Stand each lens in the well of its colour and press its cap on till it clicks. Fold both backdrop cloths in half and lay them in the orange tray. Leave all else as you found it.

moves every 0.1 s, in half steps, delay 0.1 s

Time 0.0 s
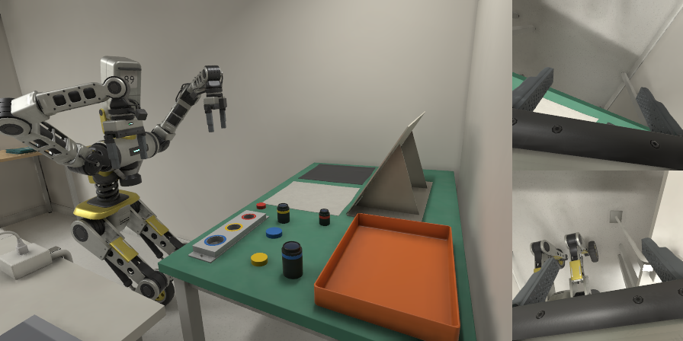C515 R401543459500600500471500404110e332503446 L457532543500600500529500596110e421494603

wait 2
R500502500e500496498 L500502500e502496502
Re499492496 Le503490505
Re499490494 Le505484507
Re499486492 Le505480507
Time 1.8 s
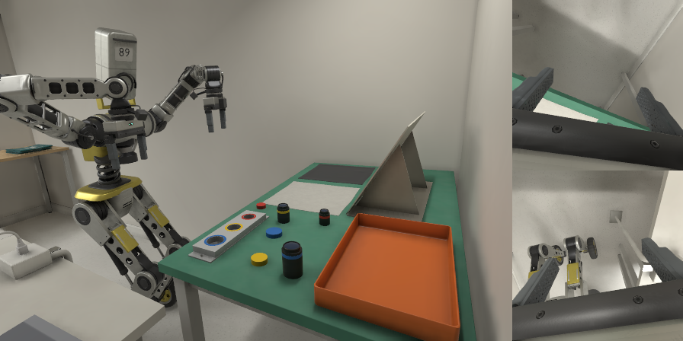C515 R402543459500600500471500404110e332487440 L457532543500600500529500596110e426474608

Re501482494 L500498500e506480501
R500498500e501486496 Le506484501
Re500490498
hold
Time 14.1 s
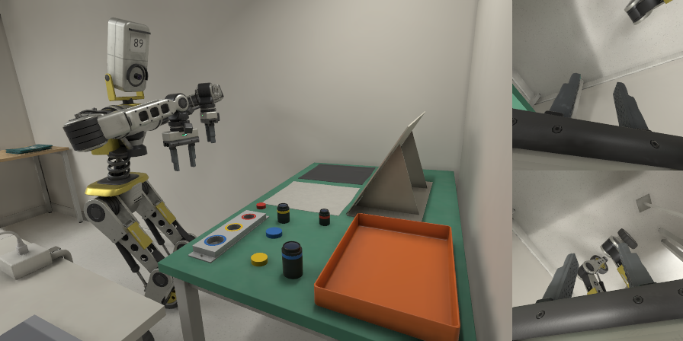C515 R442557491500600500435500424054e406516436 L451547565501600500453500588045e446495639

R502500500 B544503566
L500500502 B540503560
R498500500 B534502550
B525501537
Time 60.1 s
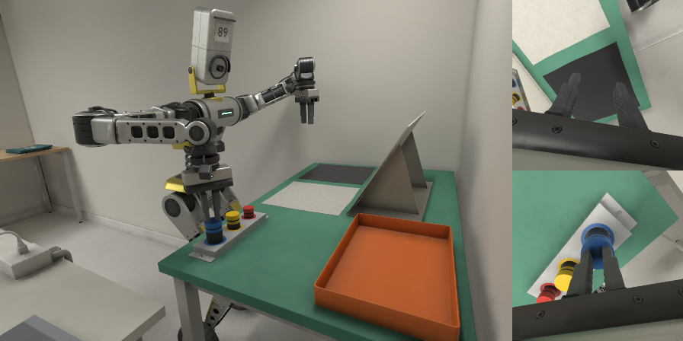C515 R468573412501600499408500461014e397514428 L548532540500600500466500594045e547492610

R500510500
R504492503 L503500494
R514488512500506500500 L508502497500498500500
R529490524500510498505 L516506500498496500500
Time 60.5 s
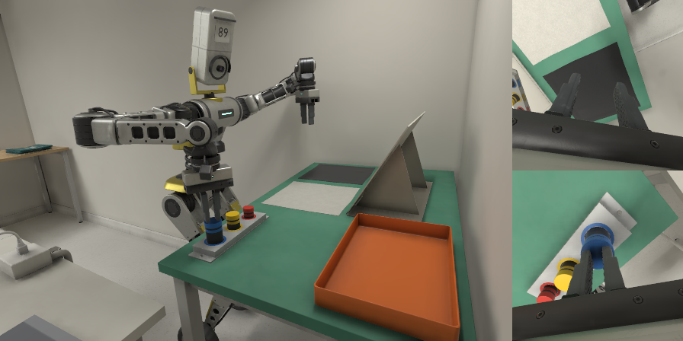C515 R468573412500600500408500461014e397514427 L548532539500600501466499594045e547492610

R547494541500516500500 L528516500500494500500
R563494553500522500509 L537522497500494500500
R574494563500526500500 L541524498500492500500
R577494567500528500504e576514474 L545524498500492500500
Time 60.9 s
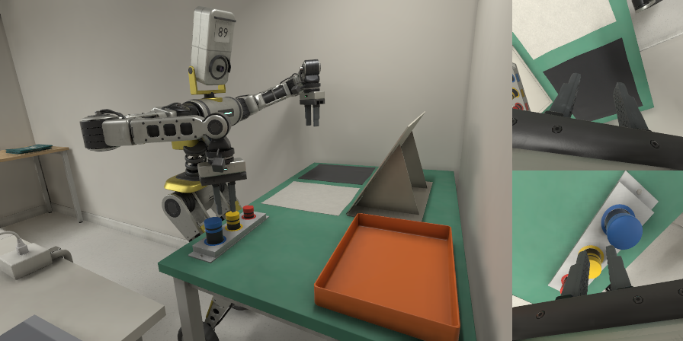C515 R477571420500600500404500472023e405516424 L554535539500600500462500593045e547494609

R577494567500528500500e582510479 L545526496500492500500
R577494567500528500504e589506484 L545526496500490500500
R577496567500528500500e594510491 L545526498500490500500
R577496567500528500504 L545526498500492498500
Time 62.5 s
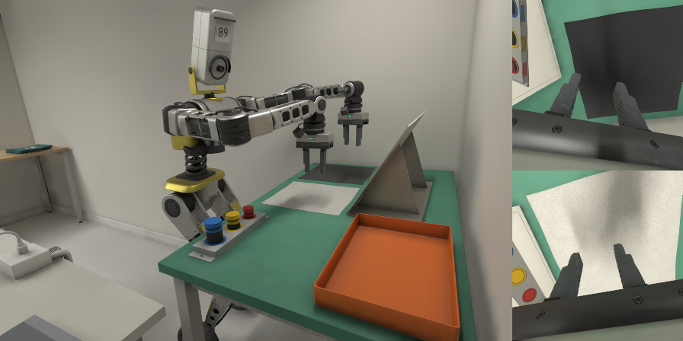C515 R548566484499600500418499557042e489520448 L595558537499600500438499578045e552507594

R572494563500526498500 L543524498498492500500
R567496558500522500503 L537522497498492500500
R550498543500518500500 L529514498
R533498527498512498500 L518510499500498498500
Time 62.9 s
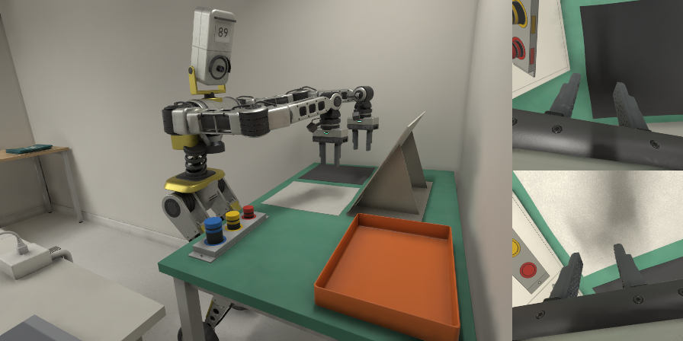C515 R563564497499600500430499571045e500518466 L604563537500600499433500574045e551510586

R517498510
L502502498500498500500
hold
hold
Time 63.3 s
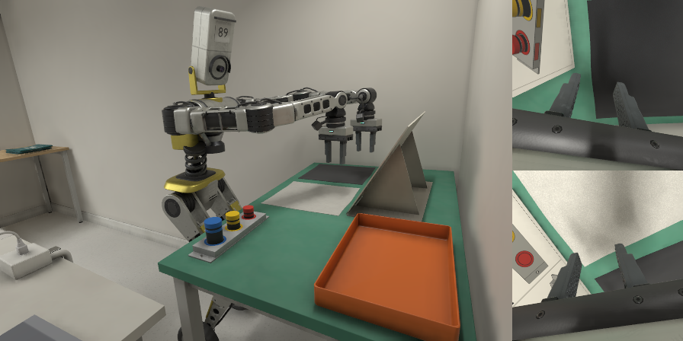C515 R566564500500600499433500574045e501517469 L606564537500600499432500574045e551510585

hold
hold
B499500505
B497500518
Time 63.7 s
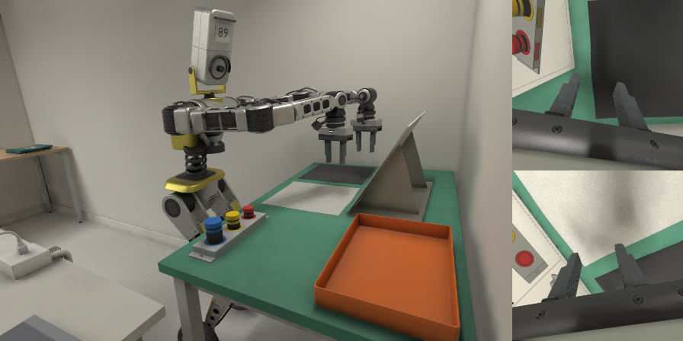C515 R566564500500600500433500574045e501517469 L606564537500600499432500574045e551510584

R500500502 L500498502 B495500535
R499500504 L499498504 B494500550
R499500504 L501500504 B493499559
B492499559
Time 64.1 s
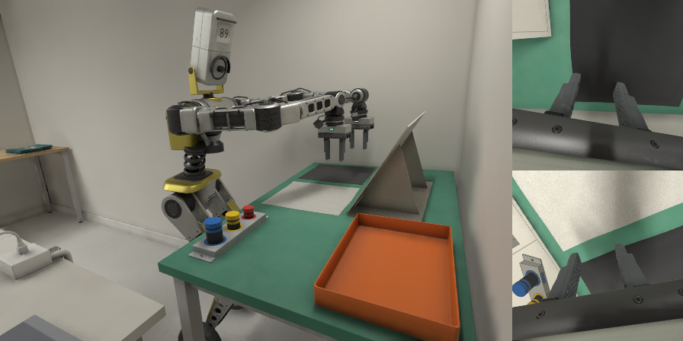C515 R569564519500600500423500563045e510517479 L603564562500600499422500563045e542510601

L498500500 B493500553
B495500540
B497500523
R501500496 L501500496
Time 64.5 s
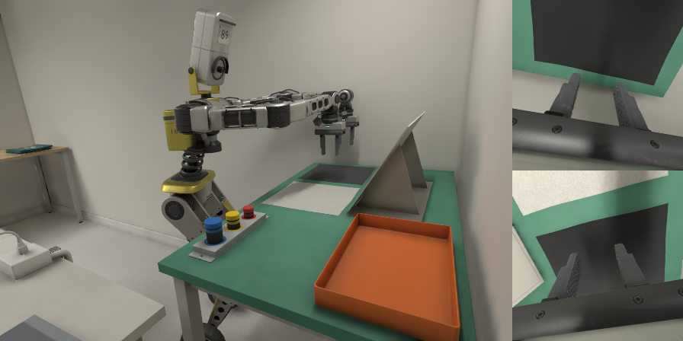C515 R569564537500600499415500553045e516517489 L598564583500600499415501552045e533510615

L501500494
hold
hold
hold
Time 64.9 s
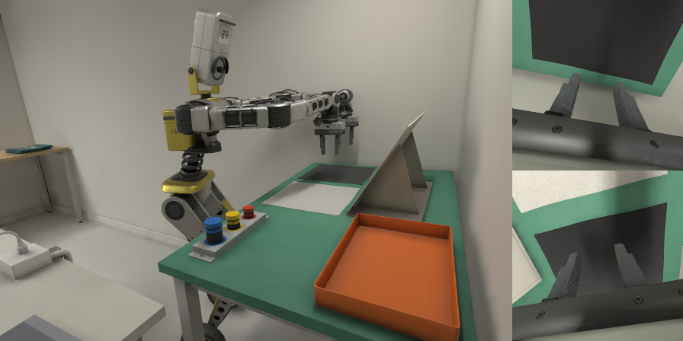C515 R569564536500600499415500553045e516517489 L598564582500600499415500553045e533510614

R500514500 L500514500
R500532500500498500500 L502532500500498500500
R502552502500496500500 L502554502
R502566502 L502568502500498500500
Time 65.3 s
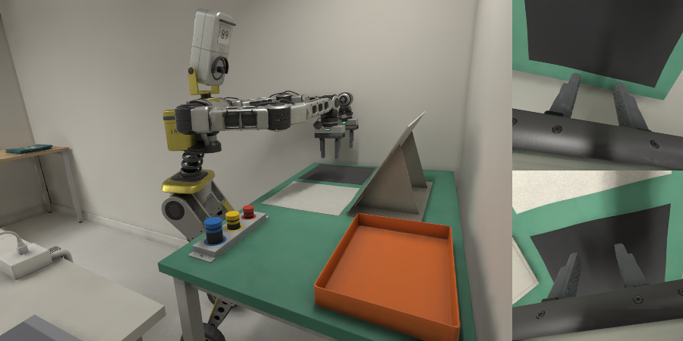C515 R570571536500600499414500552045e516520489 L598571582500600499415500552045e533513614

R500576502500498500500 L501576504502496500500
R500576502 L502576502
R500562502 L500562500
R500544500 L500546500
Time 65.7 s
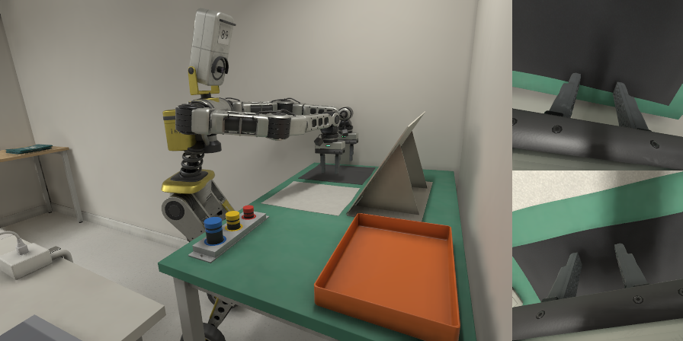C515 R570585537500600499414500551045e515527490 L599585583500600500414500550045e533520612

R500530500 L500532500
R500522500 L500522500
R500512500 L500512500
R500508500500500500490 L500504500500500500490
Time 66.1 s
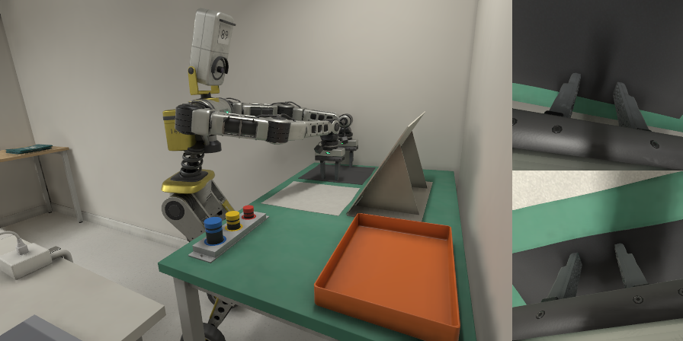C515 R570591537500600500414500551045e514530491 L598591583500600500414500550045e533524611

R500508500500500500490 L500504500500502500500
R500508498500502500490 L502504500500504500490
R502508498500504500490 L502504500500504500490
R502508498500504500490 L500504500500502500490
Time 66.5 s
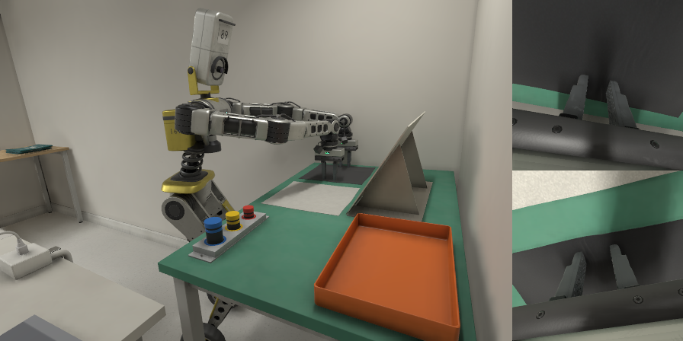C515 R569591537500600500415500552028e514530491 L598591583500600500415500552026e533524611

R500508498500504500490 L502504500500502500490
R500508498500504500490 L502504498500504502492
R501508496500504500491 L500504498500504502492
R503508496500504500492 L500504500498504500495
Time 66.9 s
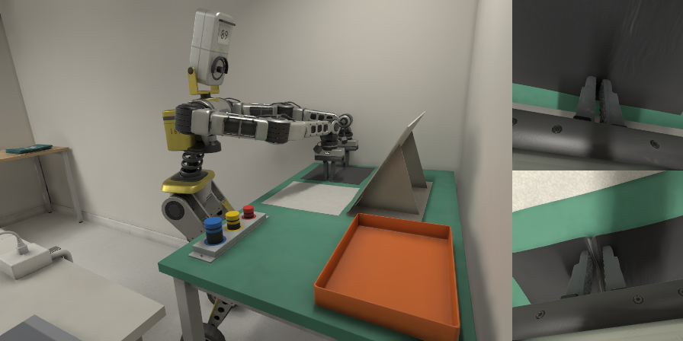C515 R569591537500600500416500554011e514530491 L599591583500600500416500554007e533524610

R503508496500502500495
R500508498500502500500 L500504500500502500500
hold
hold
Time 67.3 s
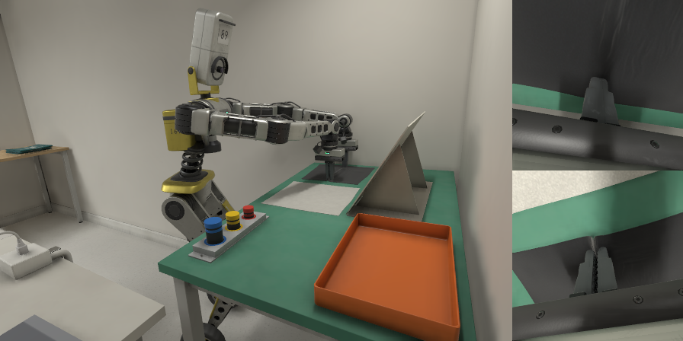C515 R570591537501600500417500555003e514530490 L599591583501600500417500555000e533524611

L500494500500494502500
L500484500500488502540
L502484498500492500540
L502494500500498500540
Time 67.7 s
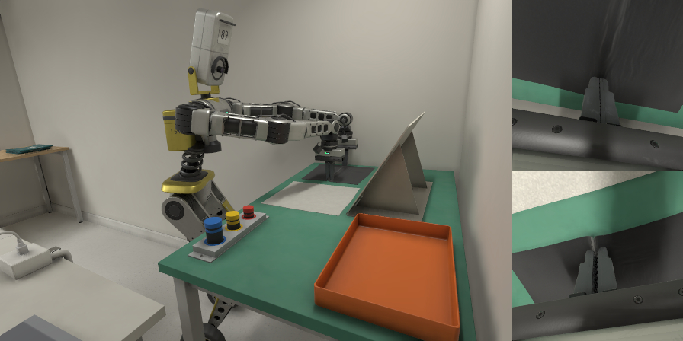C515 R570591537501600500417500555003e514530490 L599589583500600500414500551030e533523611

L500500500500500500515
hold
hold
hold
L502508500
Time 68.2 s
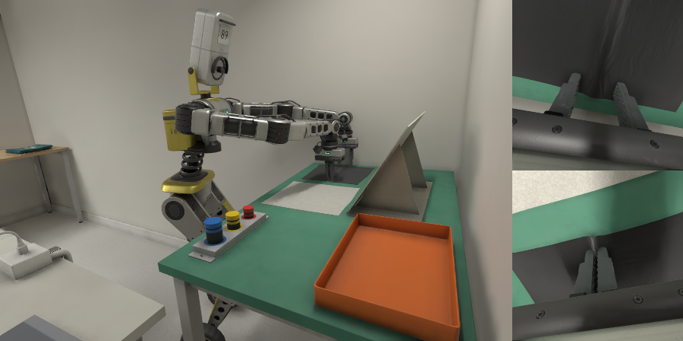C515 R570591537501600500417500555003e514530490 L598589583500600500414500551045e533523611

L502514500
L500516500
L500514500
hold
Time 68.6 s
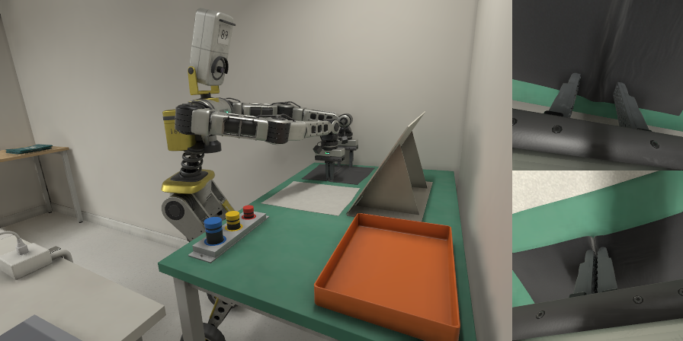C515 R570591537501600500417500555003e514530490 L598591583500600500414500551045e533524611

L500506500500500500490
hold
L502506500500502500490
L502506500500504500500
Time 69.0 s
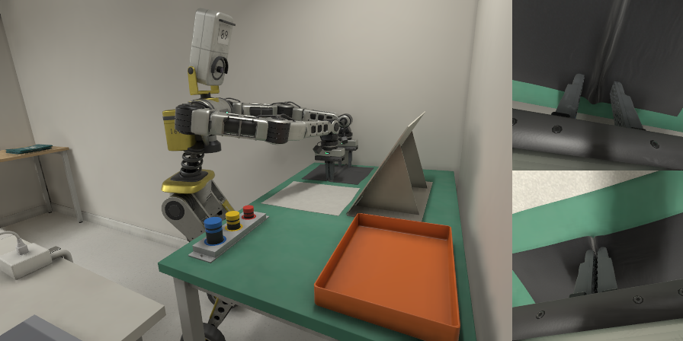C515 R570591537501600500417500555003e514530490 L598591583500600500414500551027e533524611

L500506500500504500490
hold
L500506500500502502491
L500506500500504502500
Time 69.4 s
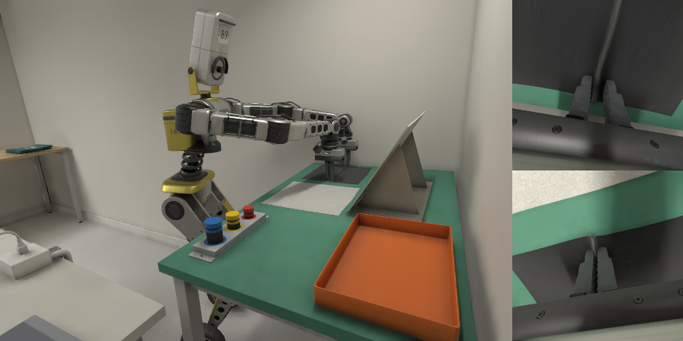C515 R570591537501600500417500555003e514530490 L599591583500600500415500553007e533524611

L500506498500504500495
L500506500500504500500
L500506500
L500506500500504502500
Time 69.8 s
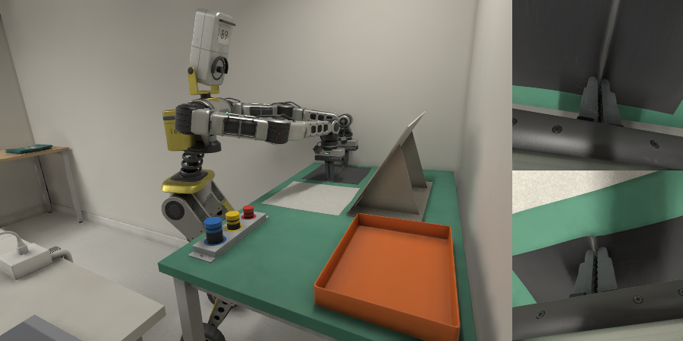C515 R570591537501600500417500555003e514530490 L599591583500600500417500555002e533524611

hold
L500506500500502500500
hold
hold
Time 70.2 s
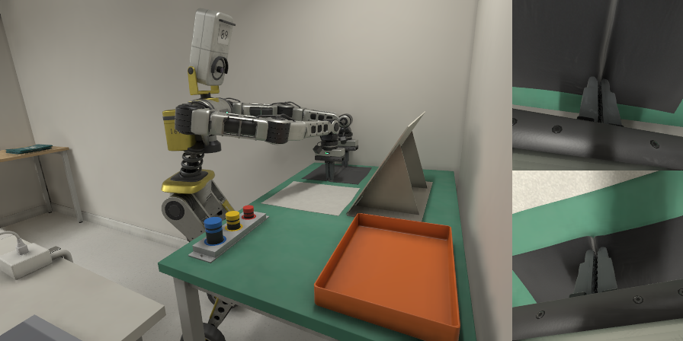C515 R570591537501600500417500555003e514530490 L599591583500600500418500557002e533524611

R500490498 L500488500
R500470498 L500468500
R500438500 L500440498
R498418500 L500420500
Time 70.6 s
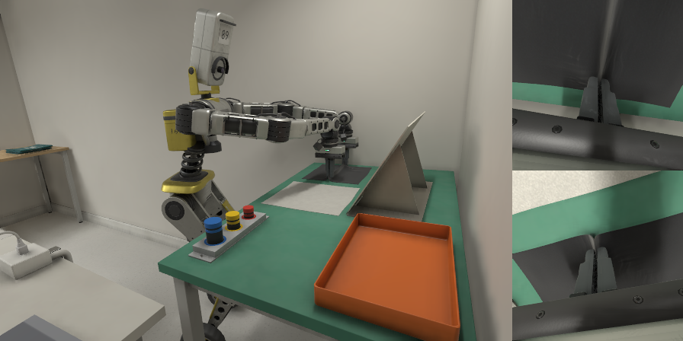C515 R570584537500600500417500555003e515527489 L599584583500600500418500557002e533520612

R500410500 L500410500
R502410500 L500408500
R500408498 L500408498
R503410490498500500500 L499410492498498500500
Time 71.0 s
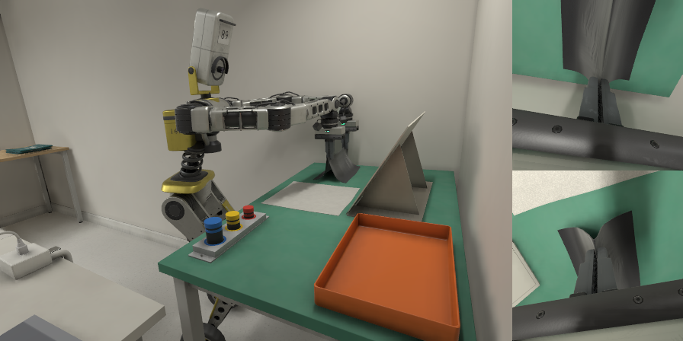C515 R570566537500600500417500555003e516519489 L599566583500600500418500557002e533513614

R515424468495494493500 L502424472495494491500
R524438445492488485500 L506440454492488483500
R533458424489484478500 L511458439489484478500
R538474414487482474500 L510472431487482476500
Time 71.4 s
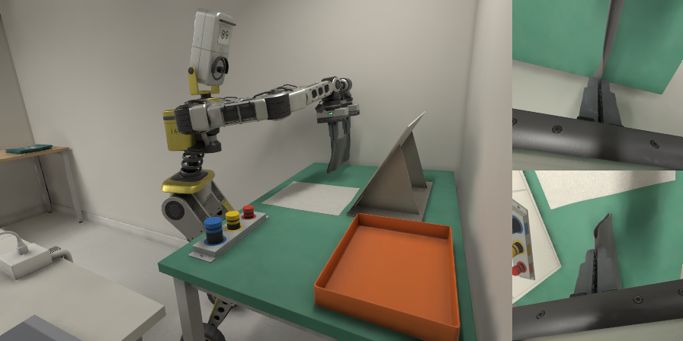C515 R575549525511599495413512548003e514509482 L600550574512599495414513549002e532504613

R540480413487482476500 L510480427487482476500
R540480413487484478500 L510478427487482476500
R540480413489484478500 L508478426487484478500
R540480413489484478500 L508480426489484478500
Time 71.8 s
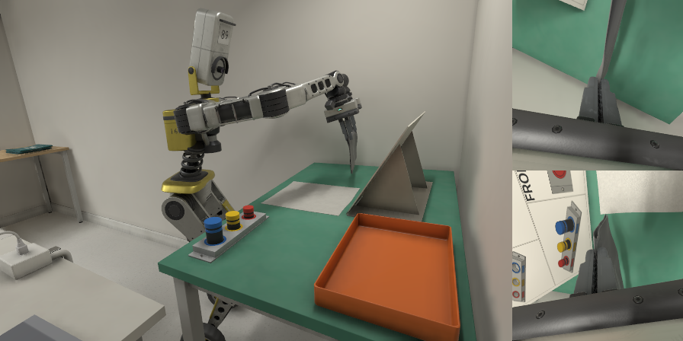C515 R583545508528595489412530536003e512507472 L602545559528595490412530537002e532502612

R540478415489482474500 L508480426489482474500
R542478417492480469500 L510478427490480470500
R544478419492480469500 L508476426492478469500
R541478421492480469500 L508476428492478469500e494480453
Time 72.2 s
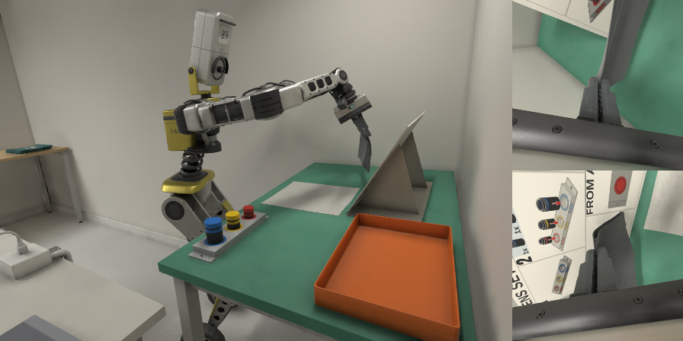C515 R594540487551585489417553519003e505507457 L604540541551585489417553520002e532499604

R539476425494480471500 L510478431494480471500
R536478428496482473500 L507478434494482473500
R530484446497486479500 L505484450495486479500
R519490464496492487500 L504488468498490486500
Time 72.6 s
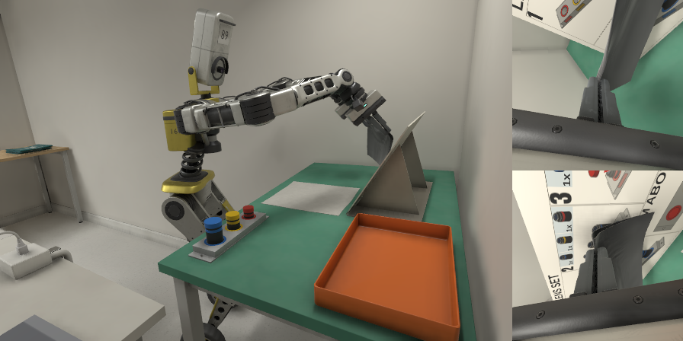C515 R602535472568573495427568507003e499510448 L606535527568573494428569507002e530497592

R508494485497496494500 L502494484
R503498494 L501498496
R500500500 L502500502498500500500
hold
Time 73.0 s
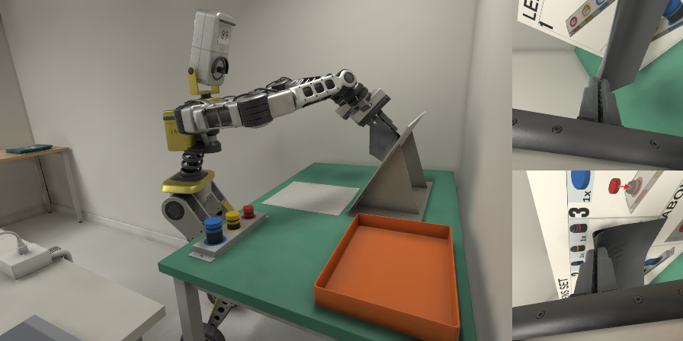C515 R603535470570571495429571504003e499510447 L607534525571571495430571505002e530497589

hold
hold
hold
hold
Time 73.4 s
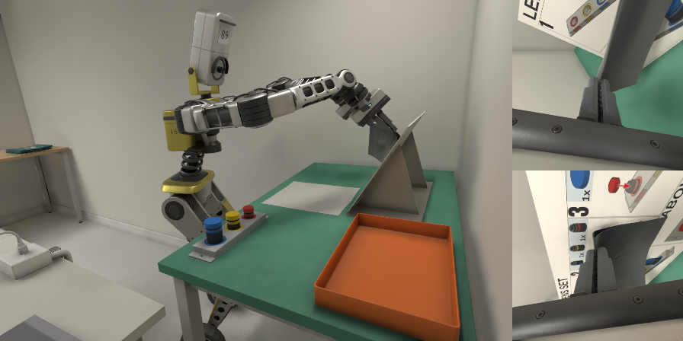C515 R603535470570571495429571504003e499510447 L607535525571571495430571505002e530497589

hold
B499500498
B497500493
B495500485
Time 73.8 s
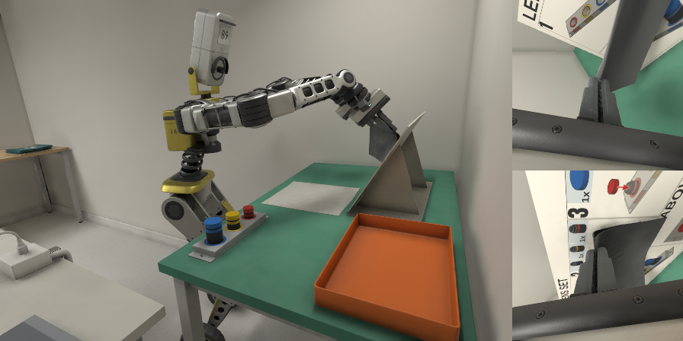C515 R602535469570571494429570505003e497510446 L606535524571571494430571505002e530497589

B492500477
R498500498 L498500498 B489500470
B486500463
R498498498 L498498498 B483501456
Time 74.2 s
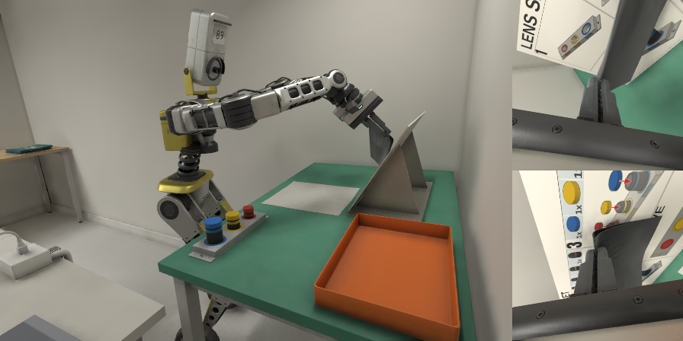C515 R589535455569571488430571511003e483510442 L598535509570571488430571512002e528497581

B481501449
B479501444
B477501438
R498500500 L498500500 B475502433
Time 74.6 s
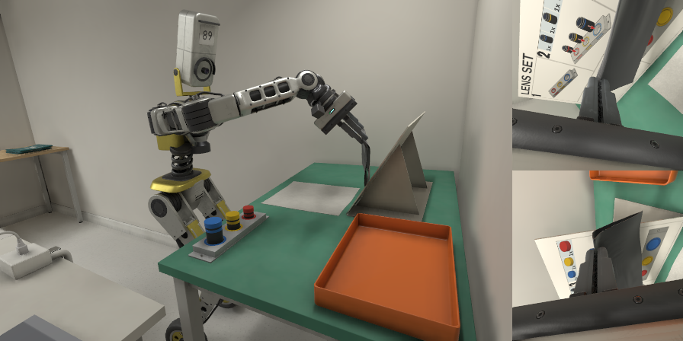C515 R561535433566571476433571523003e454510438 L579535484567571476433571523002e523497567

B474502429
R498500500500502500500 B473502426
L500500498 B472502424
B471502421
